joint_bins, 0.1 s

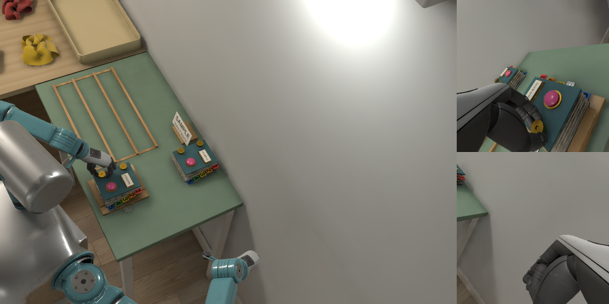R joints 100 83 -111 115 -126 47 -128, 469 -414 174, 1 0 -100, 100 -9 1, 0, tips 21 44 80, 18 48 125, 6 43 74. L joints 47 62 -73 128 35 -52 38, 388 185 85, 0 1 -100, -81 58 1, 17, tips 15 -30 124, 24 -62 125, 6 -61 125. Torso joints 331. Base. Camera -103 -664 1665, 47 33 -82, 70 -70 12

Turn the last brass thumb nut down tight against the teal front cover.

128 128 128 128 128 128 128 0 128 128 128 128 128 128 128 128 128 152 129 105 118 168 143 77 6 128 128 128 128 128 128 128 128 128 128 128 128 128
